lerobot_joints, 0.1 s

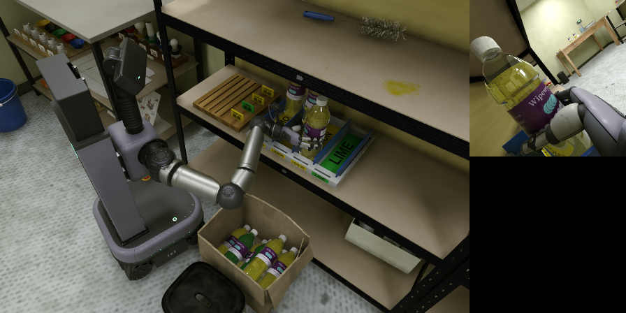R joints 87 71 107 109 2 97 -15, 555 -412 711, 93 -36 0, -36 -93 0, 81, tips 13 -9 104, 17 85 106, 3 87 105, -11 87 102. Torso joints 250. Base. Camera -167 -947 1521, 39 55 -74, 82 -58 0
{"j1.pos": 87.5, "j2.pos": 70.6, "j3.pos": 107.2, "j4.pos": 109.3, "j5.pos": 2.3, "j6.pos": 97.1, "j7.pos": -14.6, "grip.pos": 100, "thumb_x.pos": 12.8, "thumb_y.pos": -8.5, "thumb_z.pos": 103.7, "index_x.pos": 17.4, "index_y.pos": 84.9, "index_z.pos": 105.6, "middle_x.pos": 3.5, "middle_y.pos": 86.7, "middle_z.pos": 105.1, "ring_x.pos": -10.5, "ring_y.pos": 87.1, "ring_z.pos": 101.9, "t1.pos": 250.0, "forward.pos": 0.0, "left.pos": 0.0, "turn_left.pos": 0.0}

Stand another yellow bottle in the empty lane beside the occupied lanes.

{"j1.pos": 87.6, "j2.pos": 70.1, "j3.pos": 107.0, "j4.pos": 108.0, "j5.pos": 2.1, "j6.pos": 96.3, "j7.pos": -14.6, "grip.pos": 64, "thumb_x.pos": 12.8, "thumb_y.pos": 6.2, "thumb_z.pos": 104.4, "index_x.pos": 17.5, "index_y.pos": 81.6, "index_z.pos": 105.4, "middle_x.pos": 3.5, "middle_y.pos": 74.3, "middle_z.pos": 105.1, "ring_x.pos": -10.5, "ring_y.pos": 74.2, "ring_z.pos": 101.9, "t1.pos": 250.0, "forward.pos": 0.0, "left.pos": 0.0, "turn_left.pos": 0.0}
